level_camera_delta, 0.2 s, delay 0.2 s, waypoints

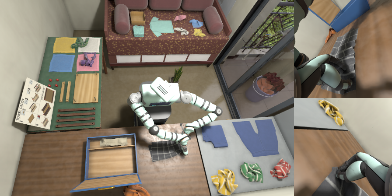R 492 1566 237, 0 100 0, 28 0 -96, 0, tips 14 32 105, 18 38 104, 6 39 106. L 442 1556 353, -1 100 -1, 62 2 79, 30, tips 12 -18 104, 18 -60 105, 3 -61 105. Base. Camera 1580, 8 89 45, 100 -9 0

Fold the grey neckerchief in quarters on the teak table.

R500503500t500518493i498490495m498493496 L506502502501502499499t500500500i501501500m500500500 B500501500
